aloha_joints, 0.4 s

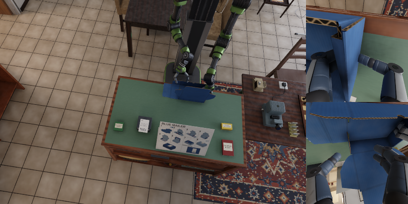R joints -25 -15 105 -42 -73 -50, 476 -116 136, 58 23 -78, -15 97 18, 75, tips 0 -47 145, 12 46 147, -12 46 147. L joints -16 9 65 -29 -75 -65, 516 121 9, 15 -23 -96, 6 97 -22, 2, tips 0 8 124, 12 -11 128, -12 -11 129. Torso joints 789. Base. Camera 1498 -375 1797, -43 1 -90, -9 99 5
[-0.284, 0.158, 1.141, -0.511, -1.313, -1.134, 0.02, 0.000, 0.008, 0.124, 0.012, -0.011, 0.128, -0.012, -0.011, 0.129, -0.444, -0.258, 1.831, -0.730, -1.268, -0.873, 0.60, 0.000, -0.047, 0.145, 0.012, 0.046, 0.147, -0.012, 0.046, 0.147, 0.789, 0.000, 0.000, 0.000]

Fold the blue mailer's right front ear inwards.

[-0.287, 0.170, 1.096, -0.513, -1.293, -1.117, 0.00, 0.000, -0.005, 0.116, 0.012, 0.003, 0.122, -0.012, 0.003, 0.122, -0.433, -0.307, 1.912, -0.580, -1.481, -0.672, 0.60, 0.000, -0.046, 0.145, 0.012, 0.046, 0.147, -0.012, 0.045, 0.146, 0.788, 0.000, 0.000, 0.000]
